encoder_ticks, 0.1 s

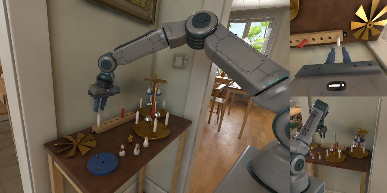R joints 3 50 38 79 -44 48 38, 691 215 115, 28 5 -96, -16 99 0, 23. Torso joints 536. Base. Camera 103 500 369, 69 -67 -27, -67 -73 9
2079,2619,2484,2949,1547,2599,2481,23,536,0,0,2048

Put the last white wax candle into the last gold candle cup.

2072,2634,2469,2956,1537,2576,2492,23,536,0,0,2048
